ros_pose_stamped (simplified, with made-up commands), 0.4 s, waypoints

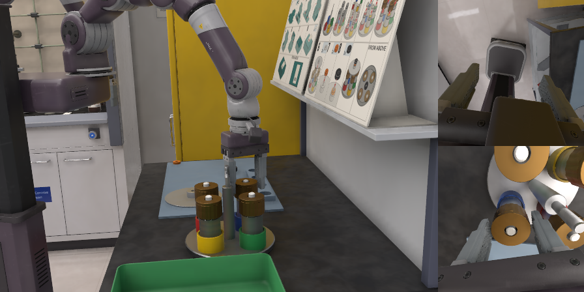R -71 -636 119, 0 1 -100, -62 78 1, 60. L 412 4 232, 0 0 -100, 0 -100 0, 94. Base. Camera -1024 -873 442, 93 29 -23, 29 -96 -4
right_pose: {position: {x: -0.0715, y: -0.6361, z: 0.1185}, orientation: {x: -0.330, y: 0.944, z: 0.004, w: 0.002}}
right_gripper: {position: 0.0605}
left_pose: {position: {x: 0.4124, y: 0.0041, z: 0.2316}, orientation: {x: -1.000, y: 0.000, z: 0.001, w: 0.001}}
left_gripper: {position: 0.0940}
base: {forward: 0.0000, left: 0.0000, turn_left: 0.000}

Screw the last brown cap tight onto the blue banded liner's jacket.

right_pose: {position: {x: -0.0711, y: -0.6356, z: 0.1179}, orientation: {x: -0.499, y: 0.867, z: 0.001, w: 0.001}}
right_gripper: {position: 0.0128}
left_pose: {position: {x: 0.4124, y: 0.0040, z: 0.2316}, orientation: {x: -1.000, y: 0.000, z: 0.001, w: 0.001}}
